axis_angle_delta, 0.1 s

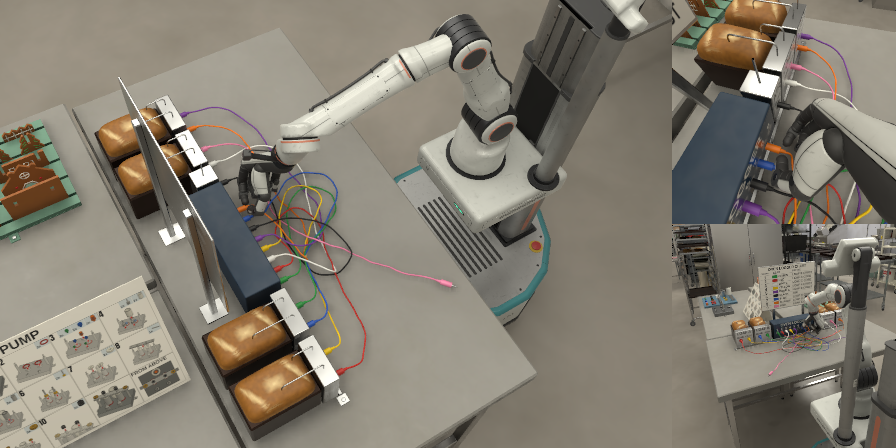R 728 -92 43, 45 35 -82, -4 -91 -41, 8, tips 24 46 155, 25 88 156, 9 61 103, -14 58 92, -31 56 83. Base. Camera 1070 799 1583, -29 -42 -86, -86 51 4

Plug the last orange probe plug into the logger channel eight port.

position: 0.0 0.0 0.0; gripper: 0.9; thumb: 0.0 -0.1 0.0; index: -0.1 0.1 0.0; middle: -0.1 0.1 0.2; ring: 0.0 -0.1 0.2; little: 0.0 0.0 0.1
base: 0.0 0.0 0.0
